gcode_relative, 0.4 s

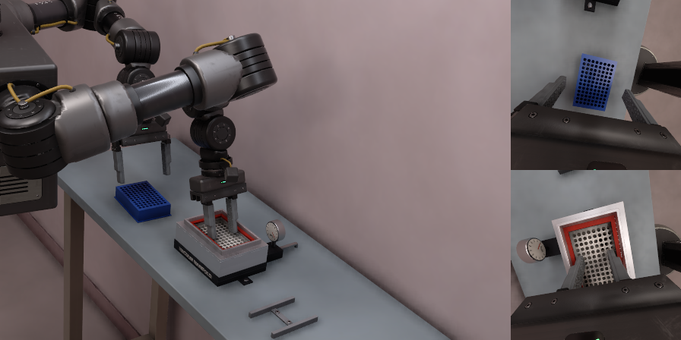R 494 -125 922, 5 -31 -95, -99 -15 0, 42. L 419 132 936, 2 -29 -96, -100 -8 0, 104. Camera -226 -1411 1806, 46 76 -45, 88 -47 11

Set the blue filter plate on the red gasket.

T1 G91 G1 X-0.6 Y0.5 Z10.0
T2 G91 G1 X-0.2 Y-0.7 Z-14.3
